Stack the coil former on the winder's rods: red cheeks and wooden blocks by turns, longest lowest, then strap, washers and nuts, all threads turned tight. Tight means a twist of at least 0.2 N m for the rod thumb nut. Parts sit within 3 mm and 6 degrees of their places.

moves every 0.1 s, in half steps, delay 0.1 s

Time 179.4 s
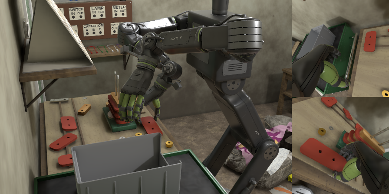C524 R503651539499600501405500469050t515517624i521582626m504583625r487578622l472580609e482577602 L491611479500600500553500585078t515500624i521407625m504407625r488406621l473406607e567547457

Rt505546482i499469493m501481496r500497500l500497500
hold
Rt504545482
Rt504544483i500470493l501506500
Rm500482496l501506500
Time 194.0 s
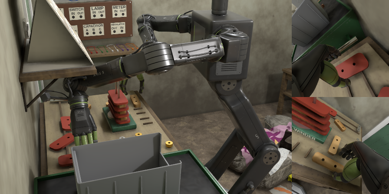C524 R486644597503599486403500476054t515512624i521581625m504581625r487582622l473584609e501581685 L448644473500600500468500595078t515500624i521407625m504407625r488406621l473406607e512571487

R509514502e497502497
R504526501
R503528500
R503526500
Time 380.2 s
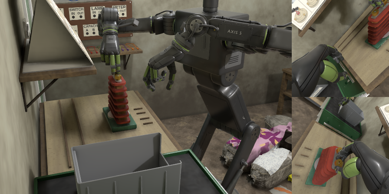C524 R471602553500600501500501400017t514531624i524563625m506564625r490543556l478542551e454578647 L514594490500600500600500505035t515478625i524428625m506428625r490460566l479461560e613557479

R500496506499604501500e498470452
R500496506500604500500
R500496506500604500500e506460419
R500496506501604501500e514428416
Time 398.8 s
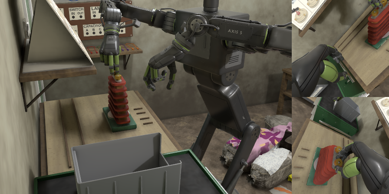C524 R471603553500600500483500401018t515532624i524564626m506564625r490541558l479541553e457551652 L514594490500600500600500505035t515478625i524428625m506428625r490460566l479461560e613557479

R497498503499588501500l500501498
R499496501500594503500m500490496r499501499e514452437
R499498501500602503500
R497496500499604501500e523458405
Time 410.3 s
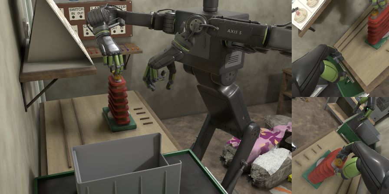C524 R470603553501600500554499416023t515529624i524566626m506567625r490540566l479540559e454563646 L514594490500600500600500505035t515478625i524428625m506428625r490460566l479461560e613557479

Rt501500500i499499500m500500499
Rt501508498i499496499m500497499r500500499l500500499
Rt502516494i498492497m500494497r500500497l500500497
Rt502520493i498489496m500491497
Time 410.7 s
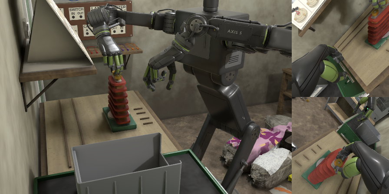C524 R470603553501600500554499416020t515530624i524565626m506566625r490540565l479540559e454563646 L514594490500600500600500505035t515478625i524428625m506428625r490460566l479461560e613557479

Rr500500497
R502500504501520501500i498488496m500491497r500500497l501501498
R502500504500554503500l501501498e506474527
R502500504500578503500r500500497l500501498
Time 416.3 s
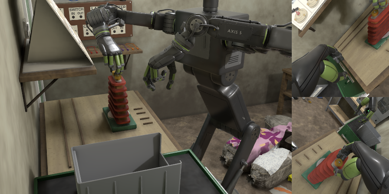C524 R470603554501600499557499418030t515524624i524570625m506568625r490540566l478539560e454562646 L514594490500600500600500505035t515478625i524428625m506428625r490460566l479461560e613557479

Rm500501500
Rt500504500i500496500
Rt500504500i500495500
Ri500495500
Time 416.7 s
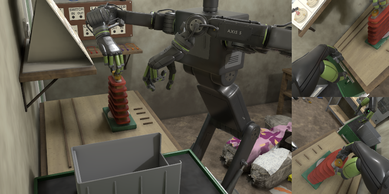C524 R470603553501600499557499418023t515528624i524566625m506567624r490540566l478539560e454562646 L514594490500600500600500505035t515478625i524428625m506428625r490460566l479461560e613557479

Rt500503500i499500500
Ri499497499m500500501
Rt501510497i499493498m500496499r500500497l501501498
Rt501517494i499489496m500492497
Rt502519494i498489497m500492497r500500497l501501497
R502502504503520503500t502519494i498489497m500492498r500500497
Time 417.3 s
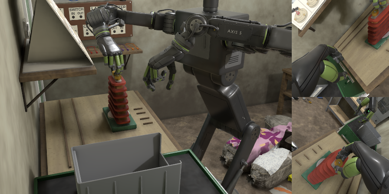C524 R470603553501600499557499418018t515531624i524563625m506565624r490540564l479540557e454563646 L514594490500600500600500505035t515478625i524428625m506428625r490460566l479461560e613557479

R502502504503554503500m500492498r500500497l500500498e506472527
R500502503503580503500r500500497l500500498
R502502504501586501500m499492497r500500497l500500498e512450522
R502500504499584501500
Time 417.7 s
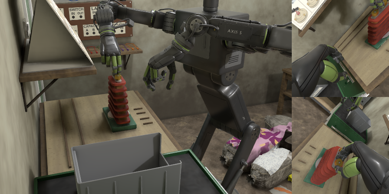C524 R471603553500600500512500401017t515532624i524564625m506565625r490540560l479540555e456555652 L514594490500600500600500505035t515478625i524428625m506428625r490460566l479461560e613557479

R500500503500584503500r500501497l500501498
R500500503500584503500e513448474
R500498503499586501500
R500498503500594500500r500501498l500501498
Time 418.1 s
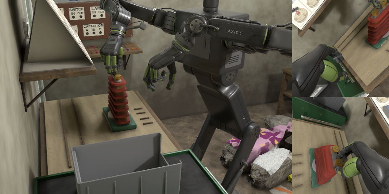C524 R471603553500600500452500412017t515532624i524564626m506565624r490541558l478541553e458545647 L514594490500600500600500505035t515478625i524428625m506428625r490460566l479461560e613557479

R500500503500602500500e518456414
R501498501499606501500
R500498503499606501500e532466396
R500498503499606501500
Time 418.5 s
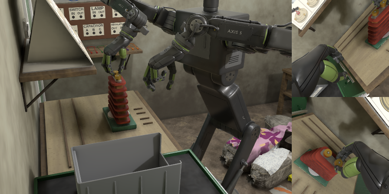C524 R471604553500600500405500470017t516532624i524564626m506564624r490542556l478542551e463537628 L514594490500600500600500505035t515478625i524428625m506428625r490460566l479461560e613557479

R500498503500606500500t501512496i499492497m500495498r499501499
R500498503500606500500e542488411
R500498503500606500500e547484421
R501498501499606501500t501513496i498493498r500501500e540496429
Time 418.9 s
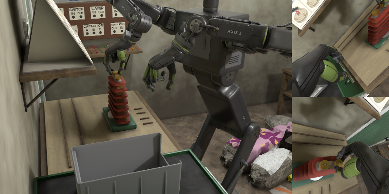C524 R471604552500600500412500547018t515531624i524563625m506564624r490543555l478542551e471534610 L514594490500600500600500505035t515478625i524428625m506428625r490460566l479461560e613557479

R501498501499606501500e537500439
R503498503500604500500t502514496i498492498e535500446
R503498503500598500500t503513496e528506458
R503498503500562500500t503514496m500494498
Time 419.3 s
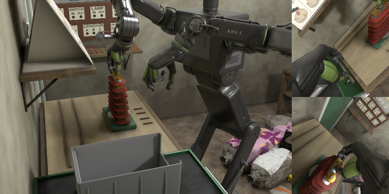C524 R471604552500600501469499595018t514532624i524564625m506565624r490543556l478542551e478534599 L514594490500600500600500505035t515478625i524428625m506428625r490460566l479461560e613557479

Rt503516495i498490497m500493497
Rt503517495i498489497m500491497
Rt503518494
Rt502514496i499491498m500493498
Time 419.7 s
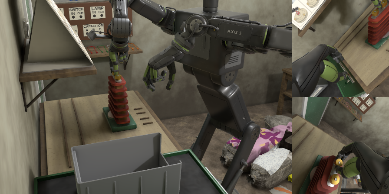C524 R471604552500600501479499598018t515532624i524564626m506565625r490543556l478542551e479535598 L514594490500600500600500505035t515478625i524428625m506428625r490460566l479461560e613557479

Rt501505499i499497499m500498499
Rt500499500i500501500m500501500
R503498503499494499500t500497500i499503500m500503500
R503498503499482499500t500496500i500504500m500504500
R502500504499448499500
R500502506500416500500m500501500
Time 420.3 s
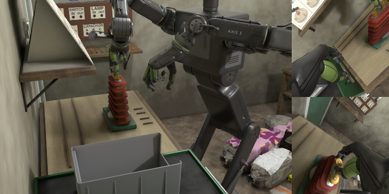C524 R471604552500600500469500595025t515528624i524568626m506569625r490543556l478542551e478533600 L514594490500600500600500505035t515478625i524428625m506428625r490460566l479461560e613557479

R502500507500402500500t500498500i500502500m500499500r500499501l500500501e493472537
R502500507500400500500t500498500m500499500r500498504l500498504
R500500506500400500500t500497500l500499503
R499500504501400499500m500501500r500499506l501498505e476484565
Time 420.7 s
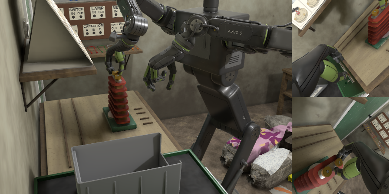C524 R471604553500600500419500559028t515526624i524570626m506569625r490542557l478541552e477529607 L514594490500600500600500505035t515478625i524428625m506428625r490460566l479461560e613557479

R499498504501400499500l501500503
R500498506500400500500r500500504l500500503
R500498506500400500500i499499499l500500502e464512591
R500498506501400499500r500500502
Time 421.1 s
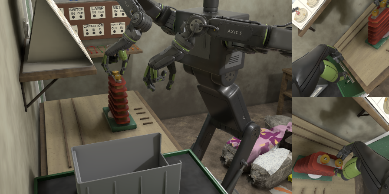C524 R471604553500600500402500478031t515524624i524570626m506570625r490541563l478540557e469528627 L514594490500600500600500505035t515478625i524428625m506428625r490460566l479461560e613557479

R499500504501400499500l501500501e466534591
R499500504500402500500r500500501l501500501
R499500504500408500500r500499501
R499498504501416499500
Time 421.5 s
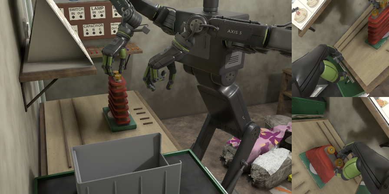C524 R471604553500600501436500423030t515524624i523569625m506570625r490541565l479540559e463534642 L514594490500600500600500505035t515478625i524428625m506428625r490460566l479461560e613557479

R499498504500420497500l500499501e486538539
R499498501499422499500
R500500500500424500500e474570511
R501498501500420500500e467600495
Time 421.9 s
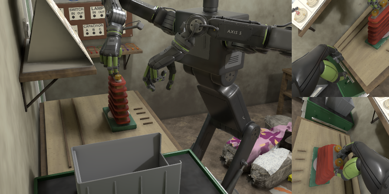C524 R471604553500600500498500400030t515524624i523569625m506570625r490540566l478539560e458547652 L514594490500600500600500505035t515478625i524428625m506428625r490460566l479461560e613557479

R500500503501416499500e470606476
R502500504500430500500
R509500502500462500500m501503501
Rm501505502
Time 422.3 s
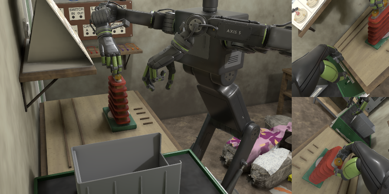C524 R469604553500600499547499412029t515524624i523570625m505566624r490540566l478539560e454561648 L513594490500600500600500505035t515478625i524428625m506428625r490460566l479461560e613557479

Rm502506502
hold
Rt500504500i500496500m501504501
R513500501m501503501
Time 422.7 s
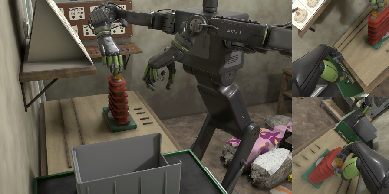C524 R470604554500600499548499412029t515524624i523570625m506566624r490540566l478539560e454561648 L514594490500600500600500505035t515478625i524428625m506428625r490460566l479461560e613557479

R514498502t500504500
Rt500504500i500502500
hold
R509500502i500499500m500499500
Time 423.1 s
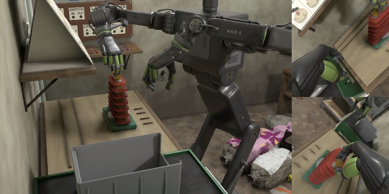C524 R471603554500600499548499412023t515529624i524568625m506567625r490540566l478539560e454561648 L514594490500600500600500505035t515478625i524428625m506428625r490460566l479461560e613557479

Rt502519493i499488497m500490496r500500498l501501498
Rt505536483i498479493m499482492r500500497
R501502501501518501500t507543476i497478492m499478490l501500497
R503502500501548501500i497484494m499478490r500500497l501500497
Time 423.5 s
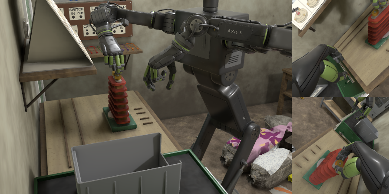C524 R471603554500600500548500412015t515532623i523560623m506565624r490540564l479540558e454561649 L514594490500600500600500505035t515478625i524428625m506428625r490460566l479461560e613557479

R501500499501570501500t506542476i497484494m499477489r500500497
R500500500501578501500t506541477i498483493m500476489r500500497l500500498
R497500500500578503500t505538479i498483493m503478489r500500497l500500498
R496500499499578501500t500530484i498487494m507479490l500500498
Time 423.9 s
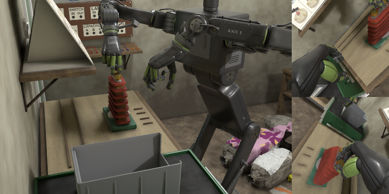C524 R472603554500600501507501400009t518537622i523559623m498564624r490540561l479539555e456556652 L514594490500600500600500505035t515478625i524428625m506428625r490460566l479461560e613557479

R496500502499580501500t498525488i498490496m505483493r500501497l500501498
R496498502500580503500t498522491i499493498m500483494l500501498
R494498503500578503500t500519492i499497499m499484494e509464449
R492498506500580503500t498514495i500501500m499485495r500501499l500501499
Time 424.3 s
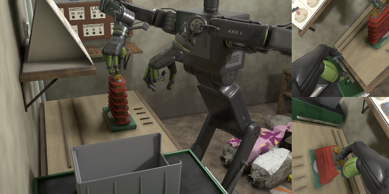C524 R473604553500600500446500416009t516537622i523555622m507568625r490541557l479540552e457548644 L514594490500600500600500505035t515478625i524428625m506428625r490460566l479461560e613557479

R492498509500580500500t499511496i500504501m498487495l500501499
R492498509501580501500t500510496m498484494r499501499e517470427
R493500510501580501500t501513495i499501500m498481492r499501499l500501499e522472422
R495500512501580501500t501518493i499497499m498479491r499502499e523480424
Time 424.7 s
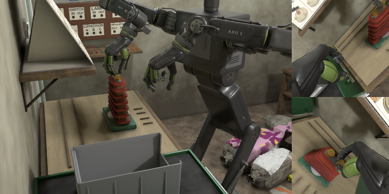C524 R473604552501600499413500451012t514536622i523558623m507569626r490541557l478541551e459543633 L514594489500600500600500505035t515478625i524428625m506428625r490460566l479461560e612557479

R498498514501580501500t502523490i499494498m498477490
R499500516504580501500t502526488i499493497m498476489r500501500e529484429
R502500515503580500500e545460433
R504498517503580500500i499493498m499474489e548462438
